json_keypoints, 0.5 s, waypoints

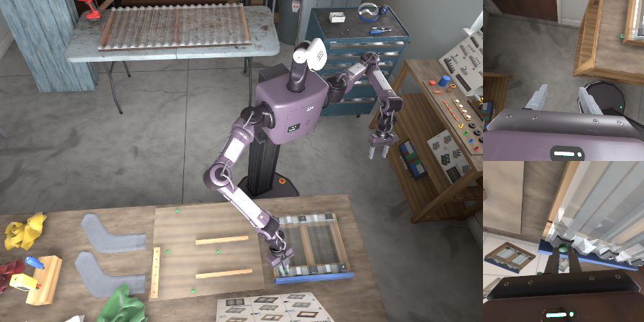R 602 -324 74, 50 6 -86, -12 99 0, 16. L 354 388 204, 36 -12 -93, -34 -94 -1, 62. Base. Camera 802 -670 1404, -50 28 -82, 46 89 2
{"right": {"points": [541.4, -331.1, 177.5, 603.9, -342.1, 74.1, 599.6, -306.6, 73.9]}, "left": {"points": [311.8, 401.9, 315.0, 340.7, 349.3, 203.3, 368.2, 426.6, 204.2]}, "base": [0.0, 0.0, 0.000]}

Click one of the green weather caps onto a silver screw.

{"right": {"points": [542.9, -331.0, 177.2, 603.4, -334.2, 73.2, 601.0, -314.4, 73.1]}, "left": {"points": [313.5, 401.3, 314.7, 342.2, 348.8, 203.0, 369.8, 426.1, 203.8]}}
